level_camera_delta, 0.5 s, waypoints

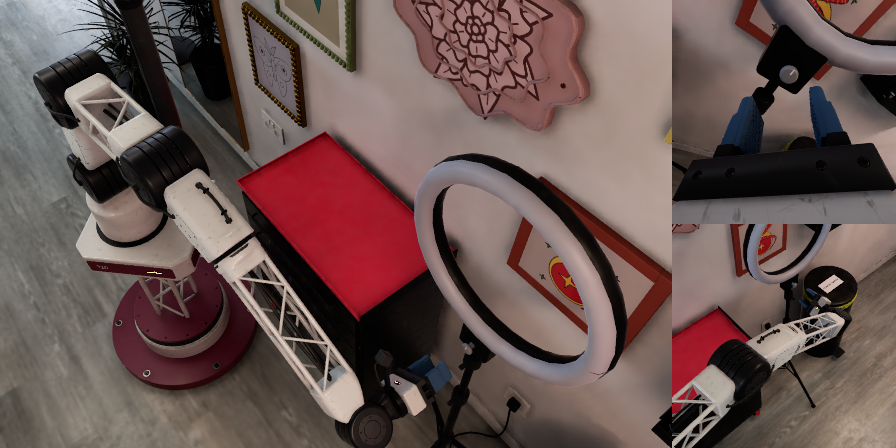R 165 1160 502, 80 0 60, 43 -71 -56, 50. Camera 2095, -3 80 60, 100 3 0

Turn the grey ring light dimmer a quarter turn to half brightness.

R548500526500501500500
